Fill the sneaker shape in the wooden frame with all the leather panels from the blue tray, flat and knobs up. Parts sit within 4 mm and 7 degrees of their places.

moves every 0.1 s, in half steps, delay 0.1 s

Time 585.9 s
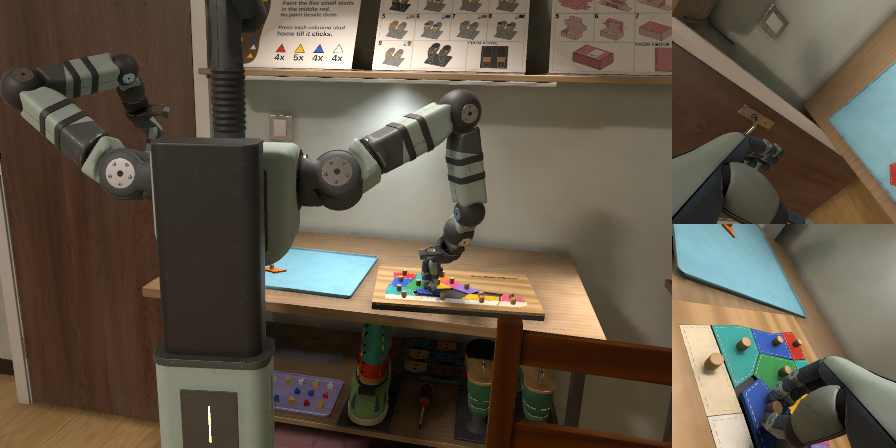C516 R565641603499600502476498597007t513529605i520549605m506548606r491535553e566529563 L382566643500600500493500400080t513510603i518411604m503411605r489410602e338521568

R496504499
R494502500
R491500499
hold
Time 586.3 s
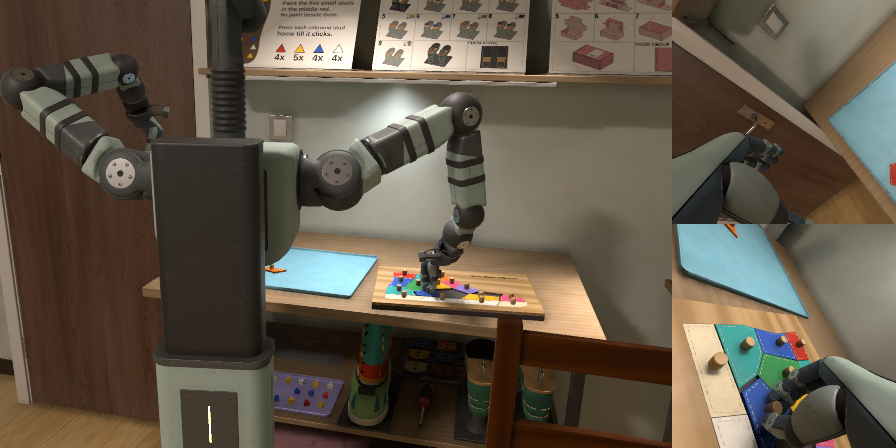C516 R564642603499600502475498597007t513529605i520549605m506548606r491535553e566530564 L382566643500600500493500400080t513510603i518411604m503411605r489410602e338521568

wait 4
R498498499
hold
hold
hold
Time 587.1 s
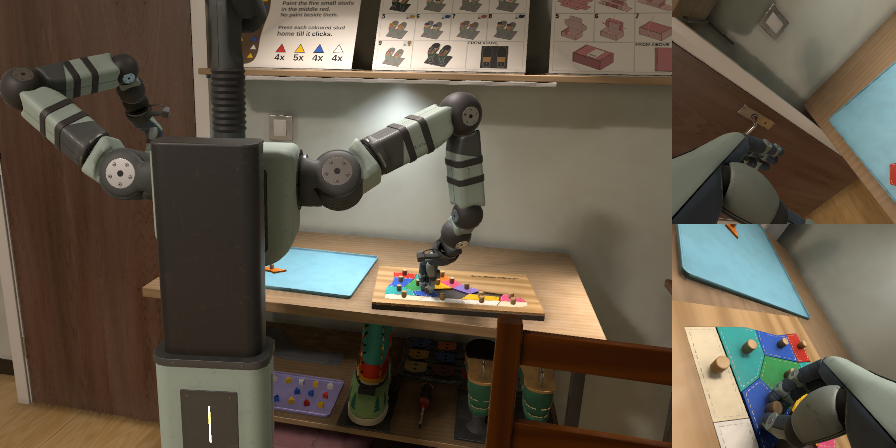C516 R563642603499600502475498597007t513529605i520549605m506548606r491535553e566530564 L382566643500600500493500400080t513510603i518411604m503411605r489410602e338521568

R499500498t500502500
R499502498t501500500i500499500m500499500
Rt500499500i500501500m500501500
R499500498
R499492498t500499500i500502500m500502500
R498484499t500498500i500502500m500502500
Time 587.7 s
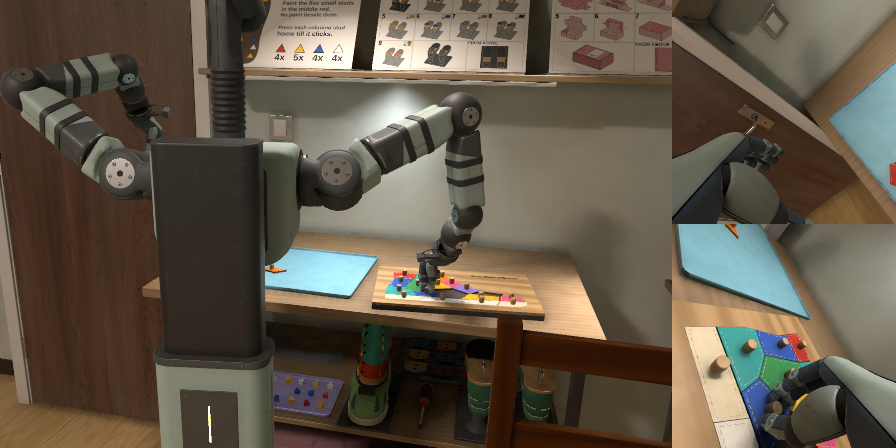C516 R563643603499600502475498597008t513528605i521550606m506548606r491535553e566530564 L382566643500600500493500400080t513510603i518411604m503411605r489410602e338521568

R494472502502498499500t500495500i500505500m500506500
R489466505500496500500t500494500i500506500m500508500r500500501
R472470517499494498500t500496500
R452480527499490498500r500499502
